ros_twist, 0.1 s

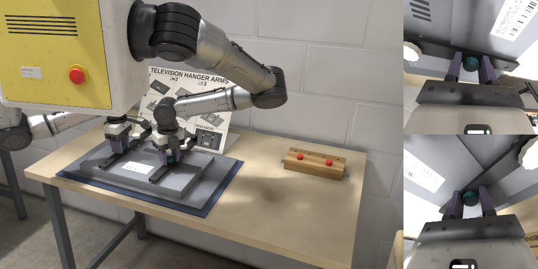R 292 -113 890, 0 1 -100, 71 -71 0, 35. L 331 83 890, 0 0 -100, -99 10 0, 36. Base. Camera -749 -486 1531, 87 22 -45, 24 -97 -1

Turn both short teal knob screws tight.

right_twist: {linear: {x: 0.000, y: 0.000, z: 0.000}, angular: {x: 0.00, y: 0.00, z: 0.00}}
right_gripper: {position: 0.002}
left_twist: {linear: {x: 0.000, y: 0.000, z: 0.000}, angular: {x: 0.00, y: 0.00, z: 0.00}}
left_gripper: {position: 0.000}
cmd_vel: {linear: {x: 0.000, y: 0.000}, angular: {z: 0.00}}
